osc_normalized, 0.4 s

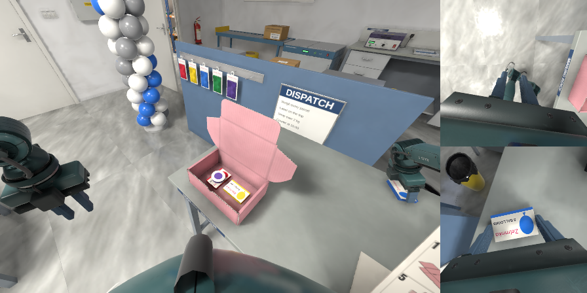R 394 -740 819, -16 -44 -88, -95 32 1, 87. L 333 300 992, -1 0 -100, 42 -91 -1, 28. Base. Head -6 42. Camera 112 -9 1359, 74 -8 -67, -11 -99 0

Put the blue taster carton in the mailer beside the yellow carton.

[-0.020, 0.052, 0.238, 0.003, 0.000, 0.012, -0.45, 0.000, 0.000, 0.000, 0.000, 0.000, 0.000, 0.50, 0.000, 0.000, 0.000, 0.000, 0.000]
